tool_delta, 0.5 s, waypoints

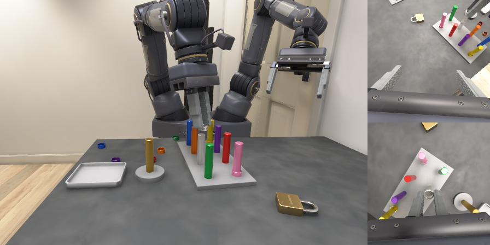R 42 118 447, 18 97 -16, -66 0 -75, 19. L 290 60 568, -33 82 -48, -82 0 57, 110. Camera 226, 1 26 97, 100 -2 0

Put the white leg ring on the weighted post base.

R494500509500500500494 L500500500
